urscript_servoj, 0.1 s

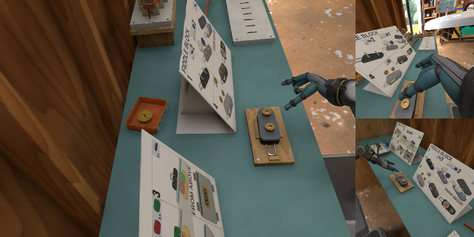R joints -105 90 -109 120 43 56 106, 459 85 166, 79 -10 -61, -13 -99 0, 54, tips 12 -6 105, 12 84 105, 5 37 62. Torso joints 462. Base. Camera 677 622 724, 10 -65 -76, -99 -2 -12
servoj([-1.8310, 1.5624, -1.9044, 2.0895, 0.7579, 0.9837, 1.8514])
rq_move(84)
set_thumb([0.012, -0.006, 0.105])
set_index([0.012, 0.084, 0.105])
set_middle([0.005, 0.037, 0.062])
set_torso([0.462])
set_base([0.000, 0.000, 0.0000])

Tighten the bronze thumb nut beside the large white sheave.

servoj([-1.8085, 1.4792, -2.0396, 2.0608, 0.6564, 1.0720, 1.7714])
rq_move(83)
set_thumb([0.012, -0.007, 0.105])
set_index([0.012, 0.085, 0.106])
set_base([0.000, 0.000, 0.0001])
